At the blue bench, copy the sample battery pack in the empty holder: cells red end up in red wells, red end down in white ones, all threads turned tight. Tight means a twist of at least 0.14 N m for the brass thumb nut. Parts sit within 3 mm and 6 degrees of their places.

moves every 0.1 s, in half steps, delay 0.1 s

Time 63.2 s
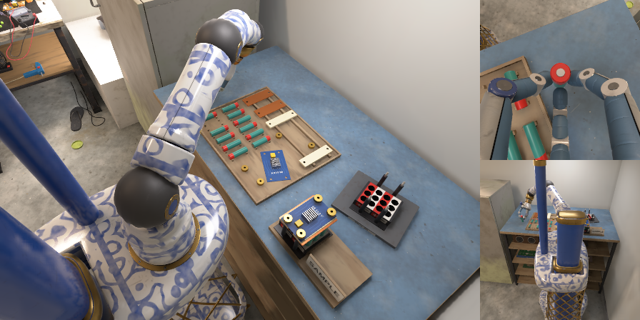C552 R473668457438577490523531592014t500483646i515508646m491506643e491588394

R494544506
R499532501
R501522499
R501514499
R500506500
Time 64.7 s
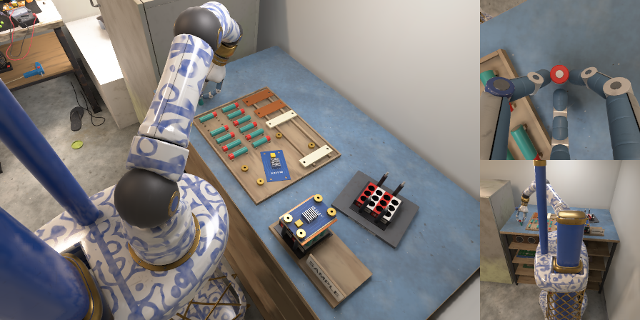C552 R470676461461592495533519592020t500480646i518510646m488507643e479579394

R491480497505500466500m495503502
R490480499505500466500i501501500m495502502
R492484500505500466500
R493490499504500467500t500499500m497501501
R496496499501500479500m498501501
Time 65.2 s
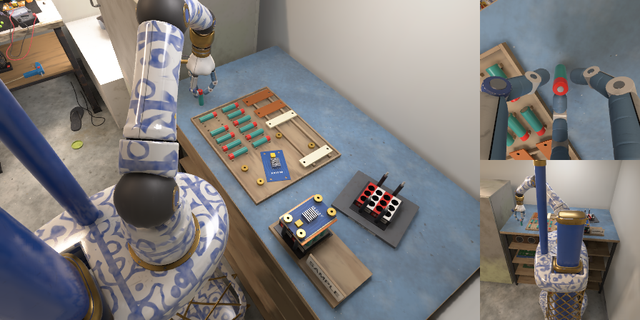C552 R469671461491600499537504593027t500478646i520511646m482510645e464569390

hold
hold
Rt500502500i498499500m502499500
Rt500505500i496498500m504498500
Ri496498500
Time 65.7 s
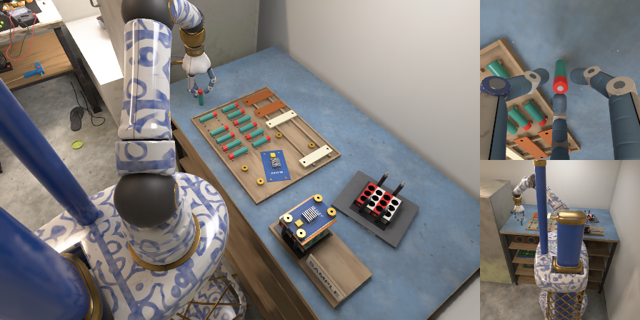C552 R469670461500600500538500593029t500477646i520511646m481511646e459569390

Rt500505500i496498500m504498500
Rt500505500i496498500m504498500
Rt500505500i496498500m504498500
Rt500505500i496498500m504498500
Rt500502499i497498498m503498498
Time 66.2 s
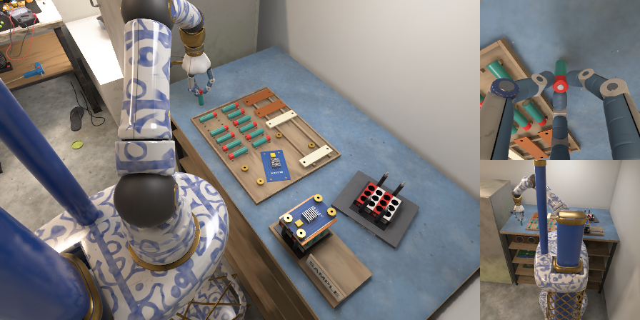C552 R469670461500600500537500593016t500485647i514508647m486508647e459569390

Rt500504497i493495496m507496496
hold
R500496500i493496496
R500484500
R500472500t500505498
